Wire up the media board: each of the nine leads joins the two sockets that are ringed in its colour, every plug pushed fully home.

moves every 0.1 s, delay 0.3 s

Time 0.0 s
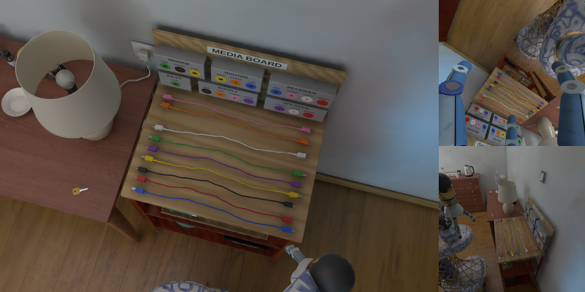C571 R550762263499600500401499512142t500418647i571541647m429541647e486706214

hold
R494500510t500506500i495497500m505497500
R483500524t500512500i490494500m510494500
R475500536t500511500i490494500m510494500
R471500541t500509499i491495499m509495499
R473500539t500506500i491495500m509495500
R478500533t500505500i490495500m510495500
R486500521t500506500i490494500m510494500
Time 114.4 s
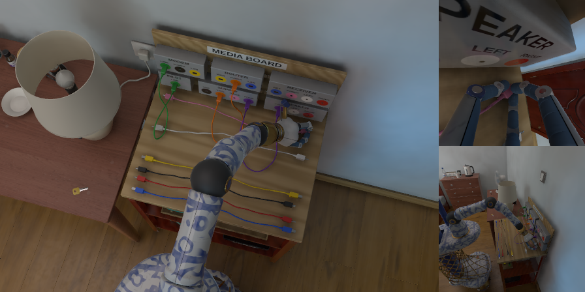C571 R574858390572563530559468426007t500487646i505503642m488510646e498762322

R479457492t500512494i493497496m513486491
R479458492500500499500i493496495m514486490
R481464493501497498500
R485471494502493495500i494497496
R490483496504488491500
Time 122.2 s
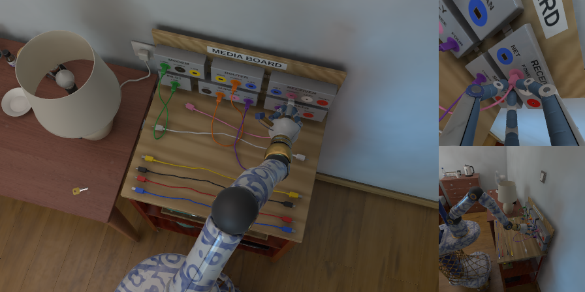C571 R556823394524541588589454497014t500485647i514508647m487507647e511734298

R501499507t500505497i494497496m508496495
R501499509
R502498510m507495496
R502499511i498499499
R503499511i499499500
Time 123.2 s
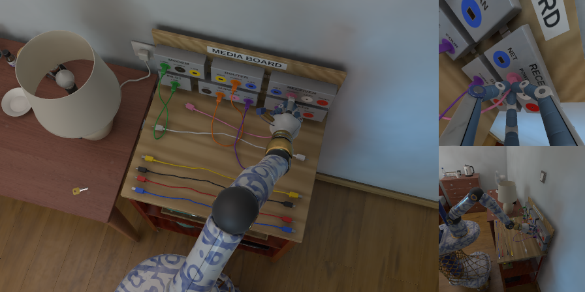C571 R557823397524542587589454498005t500488646i506503644m489505646e512736300

hold
R502501509t500503499m504498498
R501501504t500500501m501500500
R500501500t500499500i501500500m499500500
R499500497t500498500i502501500m498501500
R499499495t500497500i502501500m498501500
R499497494t500496500i503502500m497501500
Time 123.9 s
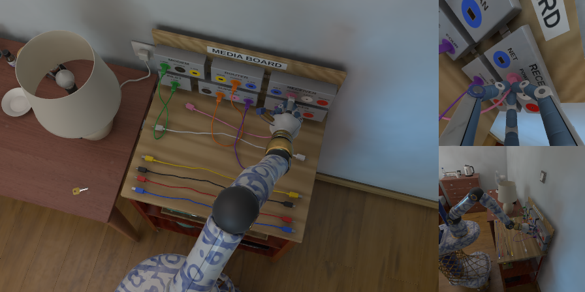C571 R557823397524542588589454498005t500488645i506504644m489506646e512735299

R498493492t500495500i507504501m496503500
R497490490t500496501i507504502
R497488487t500497501i506504502m497503501
R496488485i504502502
R495490484
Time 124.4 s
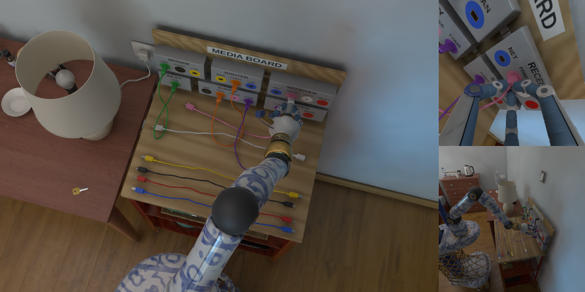C571 R556822395524541588589454497014t500483646i510506644m486507646e511733298

R495492484i502501500
R497496490
hold
R500500500
hold
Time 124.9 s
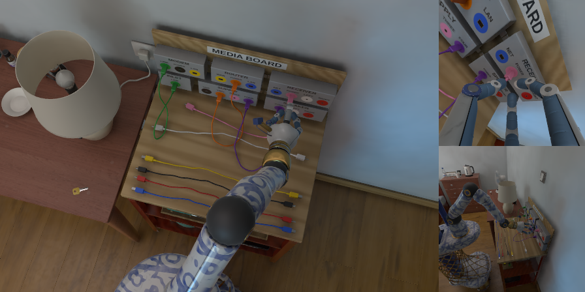C571 R554816387524541588589454497023t500481647i517509647m483510647e509727291

hold
hold
R480499500503491499500t500499500m499500500
R460499501505483498500e500500500
R448500506506479497500
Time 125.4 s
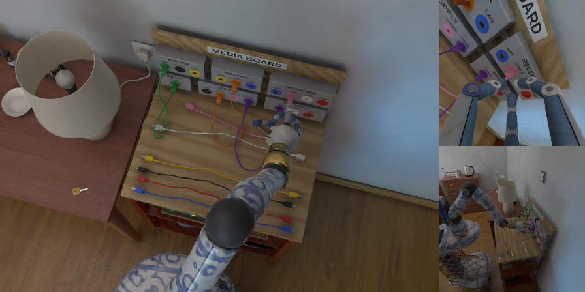C571 R554816386524541588589454497024t500481647i517510646m483510647e508726291

R443501514505477498500
R442501517502476499500
R441500517499475499500
R440500516495475499500
R441501516491475498500
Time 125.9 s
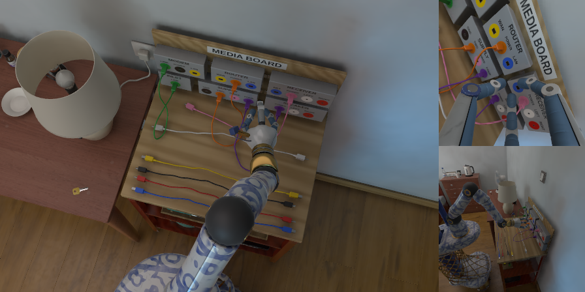C571 R530816390496534594584450521025t500480647i517510646m482510647e508727292

R443504516487475496500
R446508517485477495500
R453515518485480494500
R461522518487483494500
R471531516491488495500
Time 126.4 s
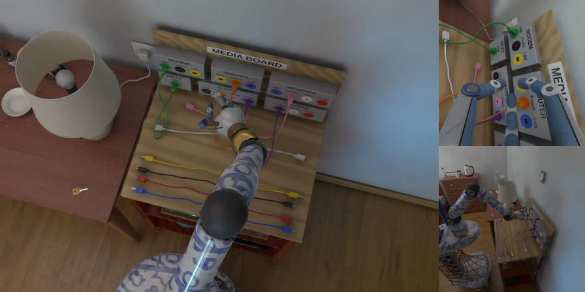C571 R498817398459548578563454562025t500480647i517510646m482510647e506729296

R479537514495494497500
R485540512
R488542511
R490540511
R491537511
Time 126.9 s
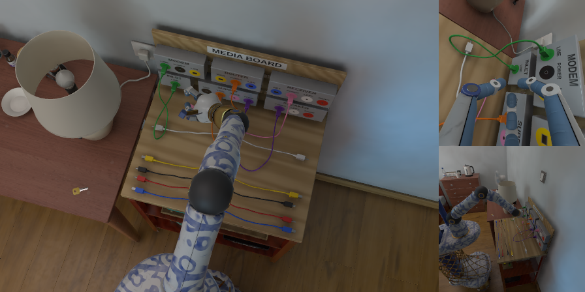C571 R481833406448563558544462581025t500480647i517510646m482510647e499739309

R492530508
R494522506
R497511503
R499504501
hold
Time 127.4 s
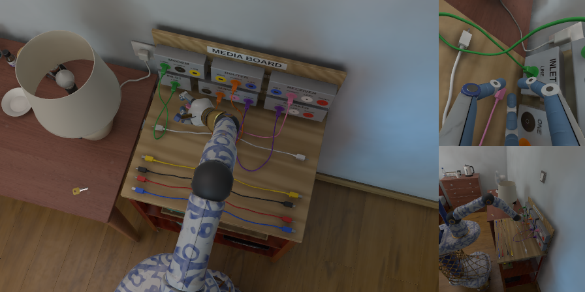C571 R476852411448563558544462581025t500480647i517510646m482510647e499754318

hold
R508503501503496498500
R515507502505494495500
R514509502504495496500
R506509502502497498500
R501509501
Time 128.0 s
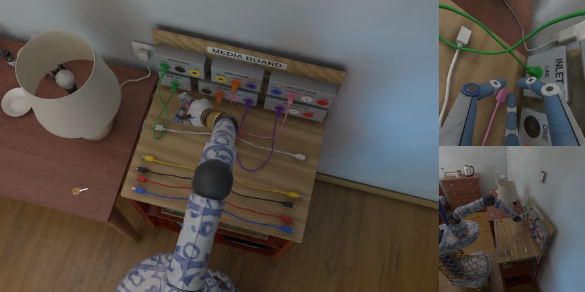C571 R476854412448563558542460581025t500480647i517510646m482510647e500757320

R499508501
R499507499
R500505499
R500503499
hold
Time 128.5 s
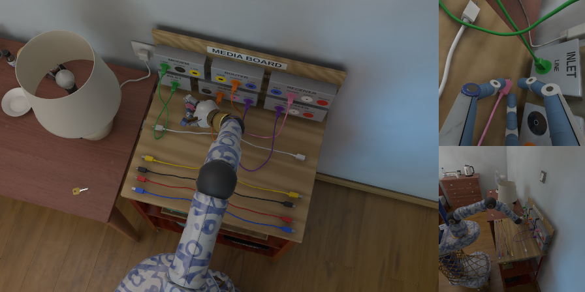C571 R480859413447563557536455582025t500480647i517510646m482510647e501762321

hold
hold
R500499501
R500498502
R500499502
R501501502
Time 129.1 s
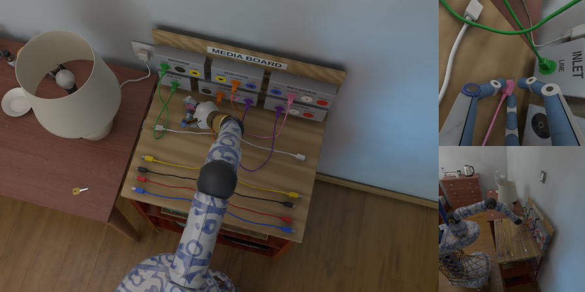C571 R480861413447563557536455582024t500480646i517510646m482510647e502763321

Rm500501499
hold
hold
Rt500505500i496498500m503498500
R500501500
Rt500505500m503498501
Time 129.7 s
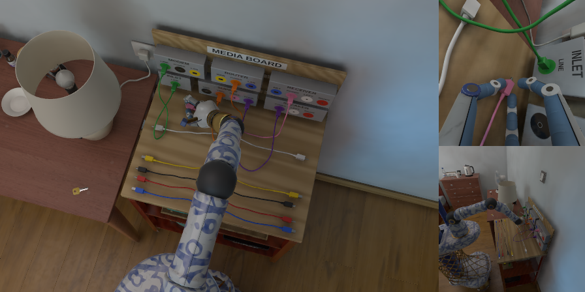C571 R480861413447563557536455582025t500480646i517510646m482510646e501764322

R500501500i497499500m503498500
R500501500t500505498i494497497m505497497
Rt500510495i488493493m512493493
Rt500514493i484490490m517490490
Ri488493493m515490491
